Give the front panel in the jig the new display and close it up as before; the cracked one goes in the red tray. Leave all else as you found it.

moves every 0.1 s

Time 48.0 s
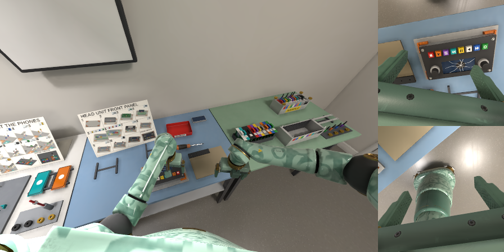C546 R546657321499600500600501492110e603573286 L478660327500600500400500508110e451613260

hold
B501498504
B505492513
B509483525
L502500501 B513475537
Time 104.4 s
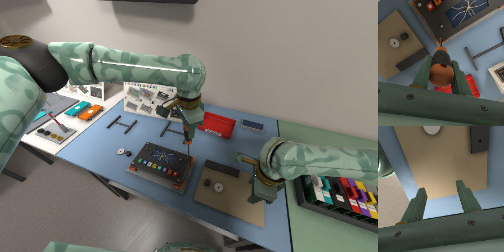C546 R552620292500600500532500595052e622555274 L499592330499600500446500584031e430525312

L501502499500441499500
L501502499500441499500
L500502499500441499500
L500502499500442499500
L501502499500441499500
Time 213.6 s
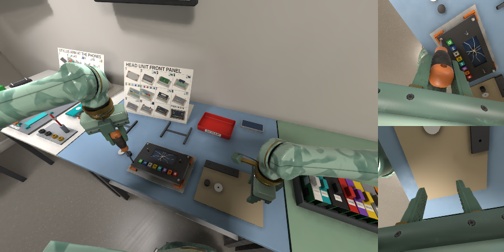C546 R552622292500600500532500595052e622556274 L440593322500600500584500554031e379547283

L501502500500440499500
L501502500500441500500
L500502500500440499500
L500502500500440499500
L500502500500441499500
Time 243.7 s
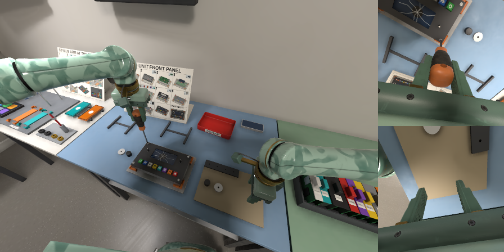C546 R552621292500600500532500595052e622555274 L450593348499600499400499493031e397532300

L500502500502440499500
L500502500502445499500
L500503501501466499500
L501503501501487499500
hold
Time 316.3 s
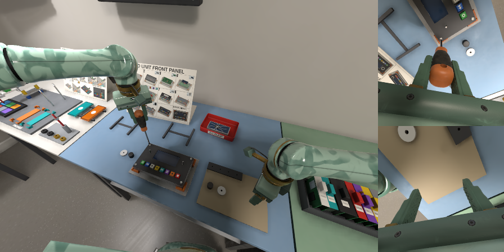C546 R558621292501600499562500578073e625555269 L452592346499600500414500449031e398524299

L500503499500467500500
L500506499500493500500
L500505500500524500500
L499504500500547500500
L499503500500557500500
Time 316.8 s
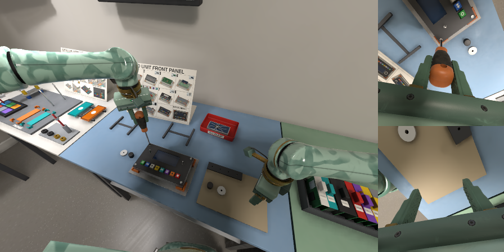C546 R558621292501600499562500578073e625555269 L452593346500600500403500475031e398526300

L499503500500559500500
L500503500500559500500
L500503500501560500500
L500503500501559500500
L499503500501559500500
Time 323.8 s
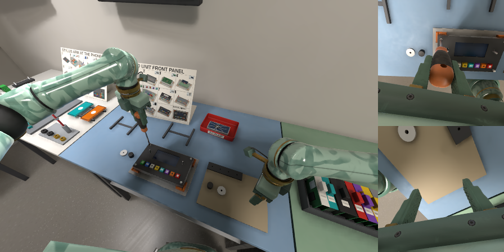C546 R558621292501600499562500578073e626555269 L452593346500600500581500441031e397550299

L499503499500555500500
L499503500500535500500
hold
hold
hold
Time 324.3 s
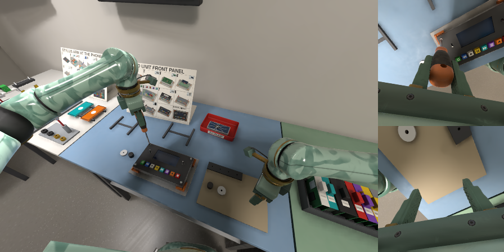C546 R558621292501600499562500578073e625555269 L452593346500600500550500413031e398553299

L500498500499497500500
L501494500499489500500
L501494500500471500500
L500496500500453500500
L500498500500444500500
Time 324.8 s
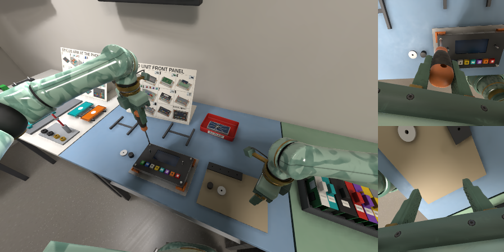C546 R558621292501600499562500578073e625555269 L452592346501600499587499451031e398549300

L500499500500442500500
L500499499500442500500
L500499499500443500500
L500499499500443500500
L500499500499443500500
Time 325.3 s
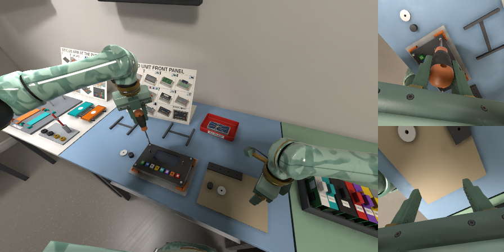C546 R558621292501600499562500578073e626555269 L453592346500600500583500556031e396542299

L500499500499442500500
L501499500500442500500
L501499499500442500500
L500499499500443500500
L499499500500443500500
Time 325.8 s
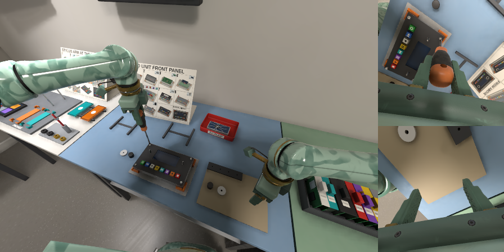C546 R558621292501600499562500578073e626555269 L453592346500600501487499599031e397535299

L500499500500443500500
L500500499500443499500
L499500499500442499500
L499499500499442500500
L500498500499443500500
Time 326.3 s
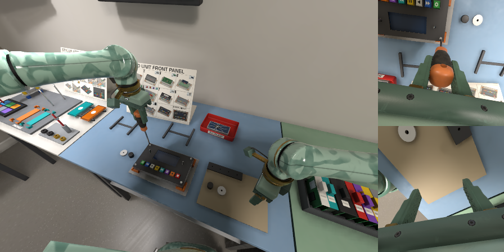C546 R558621292501600499562500578073e626555269 L452592346500600500406500534031e397528299

L500499499500443500500e504482500
L500499498500442500500
L500499499500442500500
L500500499500446500500
L500503499500467500500
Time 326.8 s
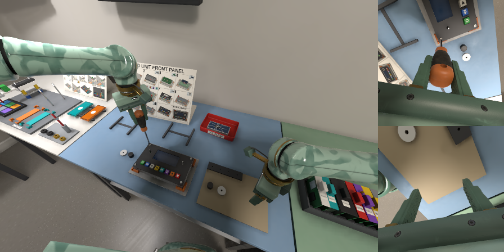C546 R558621292501600499562500578073e626555269 L452592346499600500423500437031e400519299

L500506499500493500500
L500505500500523500500
L499504500500547500500
L499503500500557500500
L499503500500559500500
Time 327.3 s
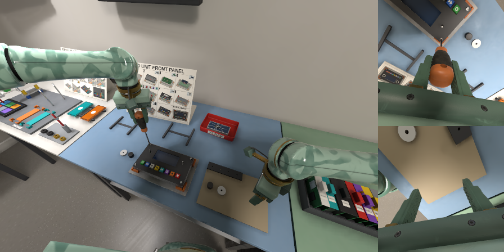C546 R558621292501600499562500578073e626555269 L452593346499600500400499497031e399524299

L499503500500559500500
L499503500500559500500
L500503500501559500500
L500503500501560500500
L499503500501560500500
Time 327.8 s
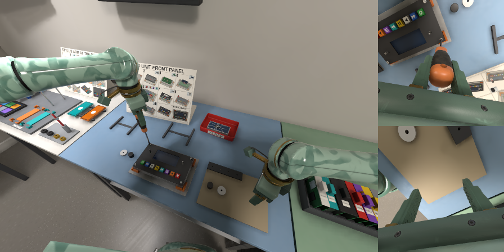C546 R558621292501600499562500578073e626555269 L453593346500600500454500589031e397532300

L499503500500560500500
L499503500501560500500
L500503500501559500500e498511499
L500503500501559500500
L500503500500560500500
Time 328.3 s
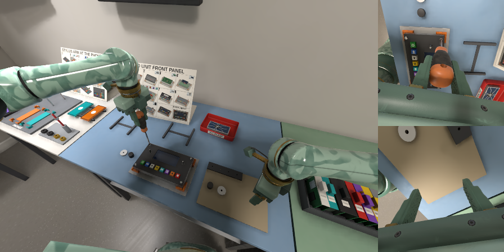C546 R558621292501600499562500578073e625555269 L453593346500600500560500580031e396538300

L499503500500559500500
L499503500500559499500
L499503499501560499500
L500503499501560500500
L500503500500559500500
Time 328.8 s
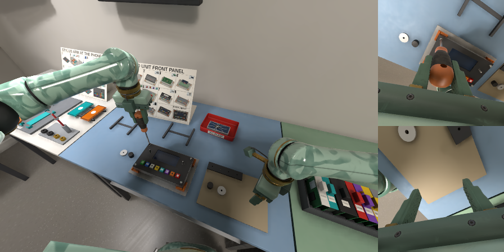C546 R558621292501600499562500578073e626555269 L453593346500600500598500482031e397545299

L499503500500559500500
L499503500500560499500
L499503500500555500500
L499503499500534500500
L499503499500512500500
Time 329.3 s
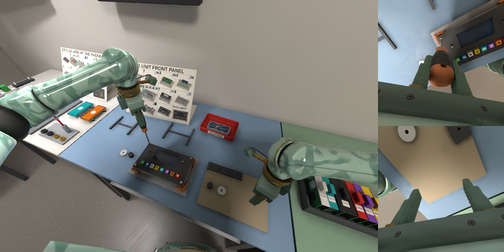C546 R558621292501600499562500578073e625555269 L452593346500600500551500414031e397551299

hold
hold
L500498500499497500500
L501494501499490500500
L501494500500471500500
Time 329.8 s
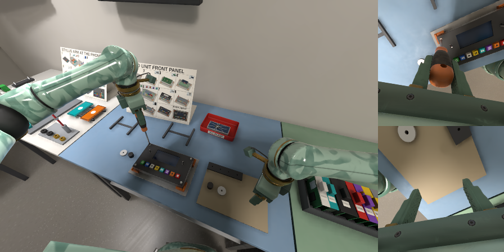C546 R558621292501600499562500578073e626555269 L453592346500600499561499421031e398550299

L501497499500452500500
L500498500500444500500
L500499500500443500500
L500499500500443500500
L500499499500442500500
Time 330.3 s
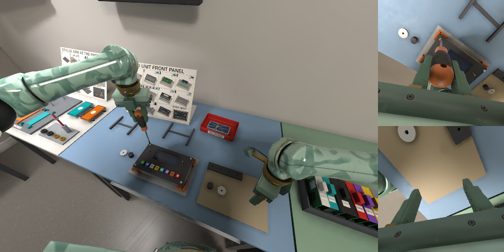C546 R558621292501600499562500578073e626555269 L453592346500600500599500516031e397543299

L500499499500442500500
L500499500499443500500
L500499500499443499500
L500499500500443500500
L500499499500443500500
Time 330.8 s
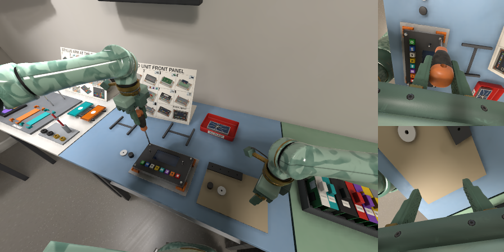C546 R558621292501600499562500578073e626555269 L453592346500600500532500595031e396536299

L500499499500442500500
L499499500500442500500
L500499500499443500500
L500499499499443500500
L500499499500442500500
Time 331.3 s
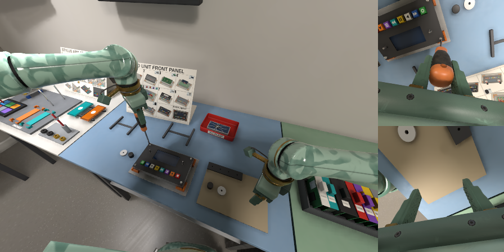C546 R558621292501600499562500578073e625555269 L452592346500600500429500571031e397529299

L500499499500442500500e503483499
L500499499500443500500
L500499500500443500500
L499500499500442500500
L499499499500443500500
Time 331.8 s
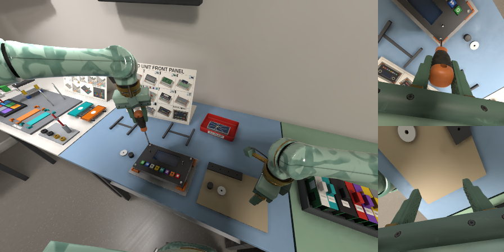C546 R558621292501600499562500578073e625555269 L452592346499600500405499468031e399521299

L500499499500447499500
L500503500500467499500
L500506499500493500500
L500505499500521500500
L500504500500543500500
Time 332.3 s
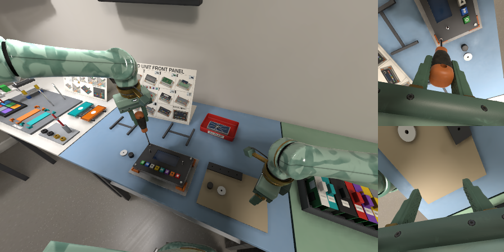C546 R558621292501600499562500578073e625555269 L452593346500600500412500453031e400520299

L500503500500553500500
L499503500500555500500
L499503500500555500500
L499503500501555500500e496513500
L499503500501555500500
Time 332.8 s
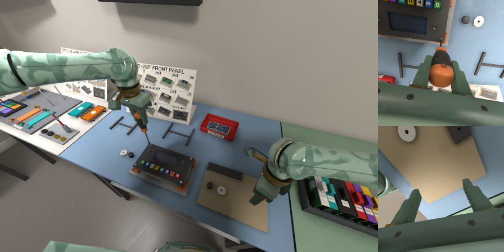C546 R558621292501600499562500578073e625555269 L452593346500600500414500552031e398527300

L500503500501556500500
L500503500501555500500
L500503500501555500500
L499503500501555500500
L499503500501555500500
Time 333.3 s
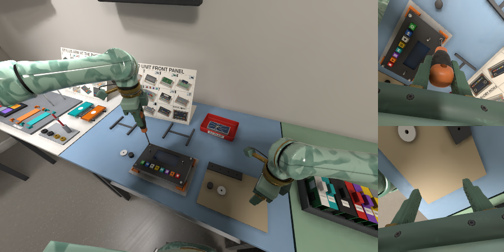C546 R558621292501600499562500578073e625555269 L452593346500600500501500600031e397534300

L499503500501555500500
L500503500501555500500
L500503500500555500500
L500503500500556500500
L499503500501555499500
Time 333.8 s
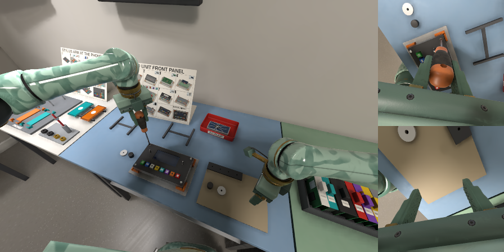C546 R558621292501600499562500578073e625555269 L452594346500600500586500551031e396540300

L499503499501552499500e499510499
L500503500500534500500
L500503500500513500500
hold
hold
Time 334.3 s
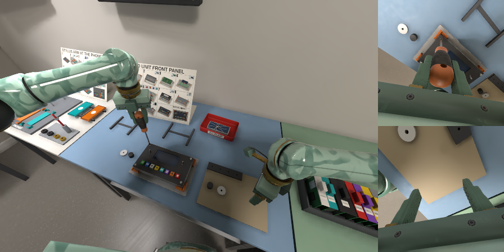C546 R558621292501600499562500578073e625555269 L452594346500600500599500515031e396542300

L500502500500495500500
L500500500500489500500
L500491500500492500500
L499481499500493500500
L498479495500475500500
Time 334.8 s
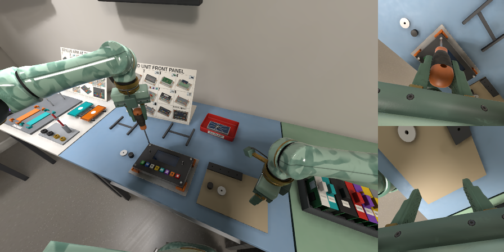C546 R558621292501600499562500578073e626555269 L452589345500600500594500533031e396539299

L497483491500453500500
L496490488500444500500
L495496487499442500500
L494500485499441500500
L494500484500441500500
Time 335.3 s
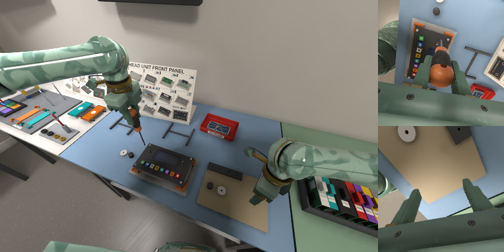C546 R558621292501600499562500578073e625555269 L450586338500600500516500599031e392530295

L494499482500442500500
L493499482499442499500
L493500482499442499500
L493500482499442500500
L493499483499442500500
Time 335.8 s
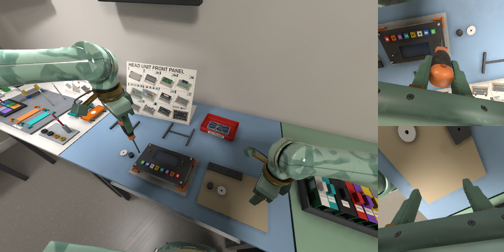C546 R558621292501600499562500578073e626555269 L446586329500600501419500558031e386524289

L494499483499442500500e494485489
L494500484499441500500
L494501485500441500500
L495505487500441500500
L497509490499443500500
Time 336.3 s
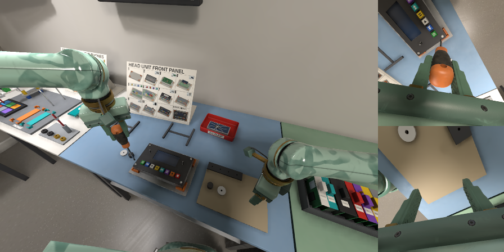C546 R558621292501600499562500578073e626555269 L443587321499600500412500452031e383517283

L498511494499442500500
L500509498500445500500
L500505499500466500500
L500501499500489500500
hold
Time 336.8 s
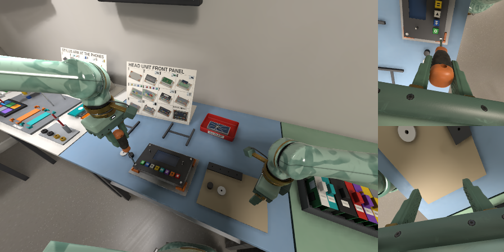C546 R558621292501600499562500578073e626555269 L443591320499600500458499409031e384515283

L500499500500500500500
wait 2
L499501500
L499503500
L499504500
L500505500501503500500
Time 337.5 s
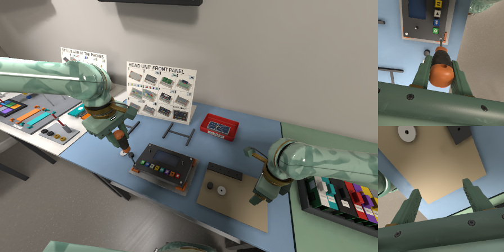C546 R558621292501600499562500578073e625555269 L443592320500600499458499409031e384516283

L500505499501524500500
L499505500500547500500
L499504501500557500500
L499504500500559500500
L499504500501559500500
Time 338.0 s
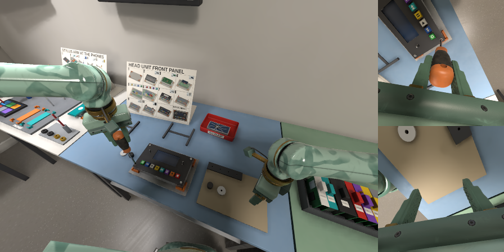C546 R558621292501600499562500578073e625555269 L443593321500600500405500468031e382521284

L499504500501558500500e497511500
L499504500501558500500e498508500
L499504500501560501500
L499504500501559501500
L499504500501558500500
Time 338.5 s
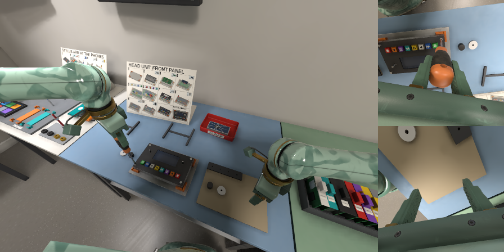C546 R558621292501600499562500578073e625555269 L443593320500600500429500571031e381526284

L499504500501560500500
L500504500501560501500
L500504500501559501500
L499504500501558500500
L499504500501559500500
